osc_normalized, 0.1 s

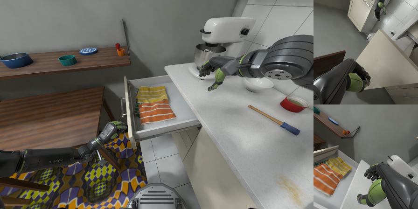R 467 -200 1107, 33 9 -94, 91 24 34, 56, tips 15 11 124, 21 82 125, 4 82 125, -13 83 122, -28 85 109. L 450 198 786, 63 -52 -57, -45 35 -82, 0, tips 15 -42 124, 21 -51 126, 4 -51 125, -12 -51 122, -28 -53 110. Base. Head 0 45. Camera 103 0 1338, 71 0 -71, 0 -100 0

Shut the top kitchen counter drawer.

[0.000, 0.000, 0.000, 0.000, 0.000, 0.000, -0.16, 0.000, 0.000, 0.000, 0.000, 0.000, 0.000, 0.000, 0.000, 0.000, 0.000, 0.000, 0.000, 0.000, 0.000, 0.000, 0.000, 0.000, 0.000, -0.004, -0.003, -0.003, 1.00, 0.000, 0.000, 0.000, 0.000, 0.000, 0.000, 0.000, 0.000, 0.000, 0.000, 0.000, 0.000, 0.000, 0.000, 0.000, 0.000, 0.000, 0.000, 0.000, 0.000]
